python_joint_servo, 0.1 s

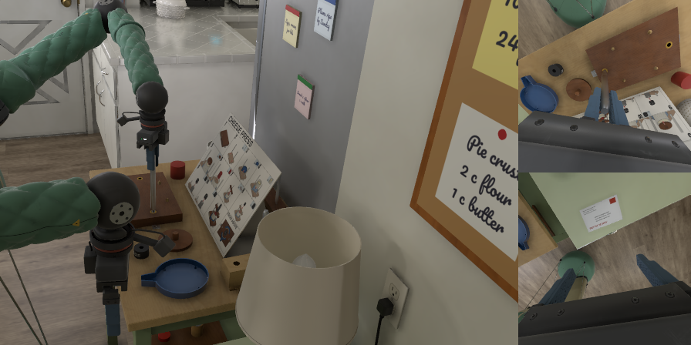R joints 20 115 -12 124 115 -85 26, 497 -549 303, 0 0 -100, 0 -100 0, 110. L joints 121 47 -113 131 -74 77 54, 558 143 198, 0 0 -100, 40 92 0, 15. Torso joints 590. Base. Camera 564 -1275 968, 19 86 -48, 98 -17 9
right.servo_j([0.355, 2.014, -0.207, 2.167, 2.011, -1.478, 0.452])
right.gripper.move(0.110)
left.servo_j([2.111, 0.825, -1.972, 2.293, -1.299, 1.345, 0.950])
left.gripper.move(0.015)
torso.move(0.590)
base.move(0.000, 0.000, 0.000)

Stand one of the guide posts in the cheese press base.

left.servo_j([2.105, 0.827, -1.974, 2.296, -1.308, 1.341, 0.952])
left.gripper.move(0.000)
